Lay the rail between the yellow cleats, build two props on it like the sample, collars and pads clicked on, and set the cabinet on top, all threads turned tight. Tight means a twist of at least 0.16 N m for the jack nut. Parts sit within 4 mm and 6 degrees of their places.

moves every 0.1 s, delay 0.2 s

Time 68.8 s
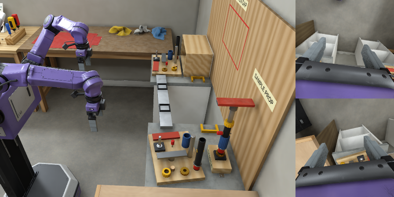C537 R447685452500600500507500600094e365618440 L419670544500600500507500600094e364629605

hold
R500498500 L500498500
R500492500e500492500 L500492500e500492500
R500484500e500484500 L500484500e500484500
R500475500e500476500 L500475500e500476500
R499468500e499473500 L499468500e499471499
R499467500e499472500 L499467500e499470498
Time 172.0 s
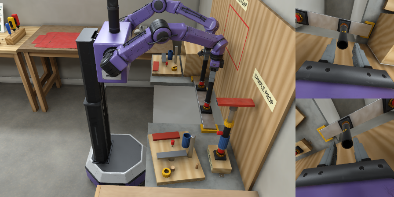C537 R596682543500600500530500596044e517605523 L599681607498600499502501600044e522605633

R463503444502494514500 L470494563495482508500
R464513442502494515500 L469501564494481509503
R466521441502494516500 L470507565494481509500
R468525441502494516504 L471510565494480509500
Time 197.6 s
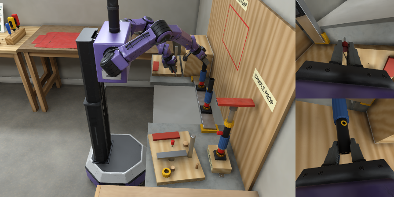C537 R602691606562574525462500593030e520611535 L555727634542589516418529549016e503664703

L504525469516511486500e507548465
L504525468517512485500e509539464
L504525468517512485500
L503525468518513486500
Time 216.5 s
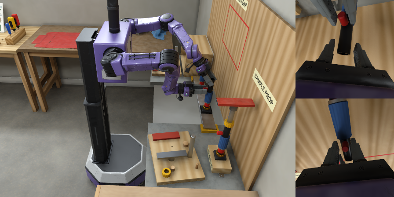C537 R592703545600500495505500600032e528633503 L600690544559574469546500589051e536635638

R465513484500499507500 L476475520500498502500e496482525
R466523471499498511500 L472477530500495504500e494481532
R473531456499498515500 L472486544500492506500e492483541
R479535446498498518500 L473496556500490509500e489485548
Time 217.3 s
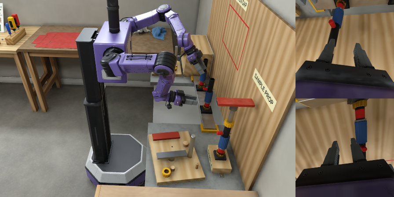C537 R575716526597523498501503600032e519629484 L586682566556580476535504593051e532625661

R474519438498497524500 L481523572500484514500e479505549
R471515440498497525503 L482524572501483515500e478507546
R468510443498498525500 L482525572501482515500e476508544
R467506444498498525503 L481525571500482516500e474510542
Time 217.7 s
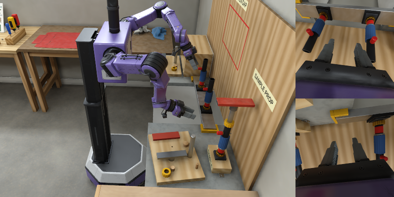C537 R569723508590544501497505600039e509622474 L580688586548586483520508598054e527626673

R465502445498498524500 L481525571500482516500e472511540
R464499445498497524503 L481525571500482516503e470511538
R462496445498497524500 L480526571501482515500e469514536
R462493445497497525503 L480526570501482515500e467516535
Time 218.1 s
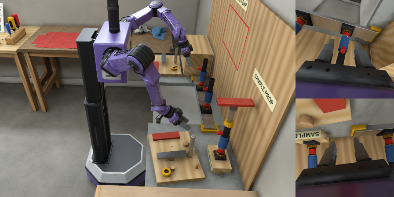C537 R559725490575567502492505600045e494611469 L575695608536593491500510600054e519629688

R461491444497497525500 L480526569500483515500
R461489443497497525504 L480527569500483515503
R461488441496497525500 L480528569500484514500
R462487439497497524504e480491502 L480528568501485513500
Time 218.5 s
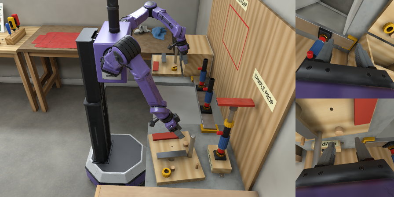C537 R545724471551586503487504599056e477601468 L568704633520598497477508597060e506635702

R464487436497497524500e494493505 L481531566501486512500
R468488434497497523500e509495507 L481534563500488511500
R474493433497497521500e525502506 L484537554500490508500
R482500433497497519500e534511501 L487538544500493506500
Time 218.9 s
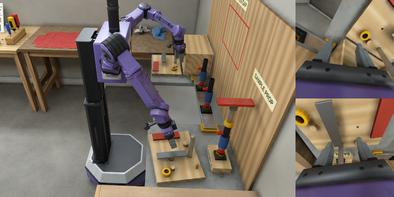C537 R532720451527596502483503599059e472599468 L562713655506600499461503592060e495641709

R490511441498497516500e536522494 L492532528
R497521453498498513500e533529489 L496523515
R500524470499499509500 L498513505
R501520484499499505500
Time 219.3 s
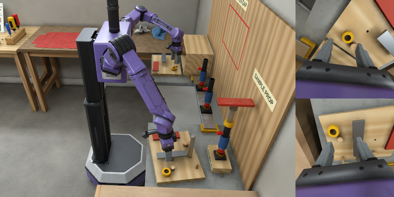C537 R526720433508600501480501598059e479602468 L559724668500600499454501589060e491644711

hold
hold
R500501500
hold
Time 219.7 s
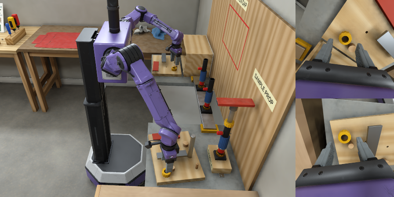C537 R526727426500600501479499598059e485609465 L558727669500600500454500589060e491645711

hold
hold
R500504500 L501504501
R501509500 L501509501
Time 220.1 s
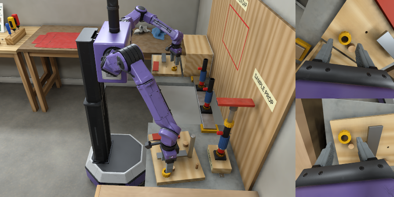C537 R526727426500600500479500598059e486610464 L558727669500600500454500589060e491645711

R502520500 L501521501
R502529500 L501530501
R502533500 L501534501
R501531500 L501531500
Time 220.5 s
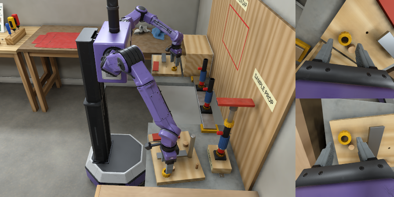C537 R526731426500600500478500598059e487613463 L558731669500600499454500589060e493646710

R500524500 L500524500
R500516500 L500516500e506506498
hold
R500504500 L500504500
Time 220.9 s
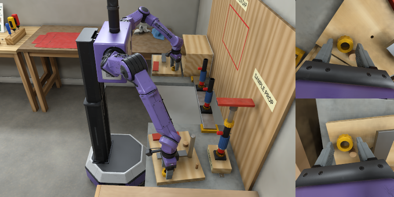C537 R527740426500600500478500598059e489618461 L559740669499600500454500589060e495646709

hold
R500500500500500500460 L500500500500500500460
R500500500500500500460 L500500500500500500460
R500500500500500500460 L500500500500500500460
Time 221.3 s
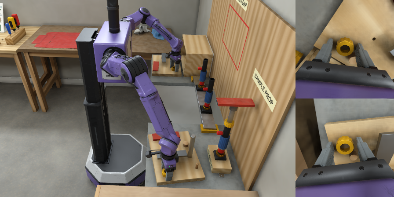C537 R527742426500600500478500598059e490620461 L559742669500600500454500589060e496648709

R500500500500500500490 L500500500500500500490
R500500500500500500490 L500500500500500500490
R499500500500500500490 L500500500500500500490
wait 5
R500495500 L500495500
R501489501 L500488500
R502478505 L499475499
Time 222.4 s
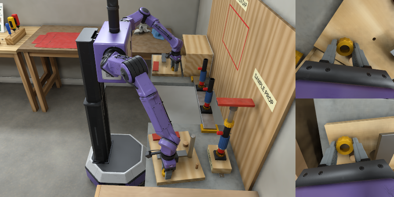C537 R527742426500600500478500598042e490620460 L559742669500600500454500589042e496648709

R504468510 L499462495
R507460523 L498450486500503500500
R512457535500501500500 L500442476500506500500
R517458546500502500500 L503440467500508500500
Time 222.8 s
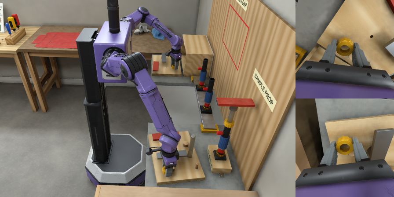C537 R527737427500600500479500598042e489616462 L559736669500600500454500589042e494646710

R521461552500503501500 L508441460500510500500e518481490
R523464556500504501500 L514443456500512501500e525478486
R525467557501504501500 L518445454500513501500e532476480
R526468557501504500500 L523446453500513500500
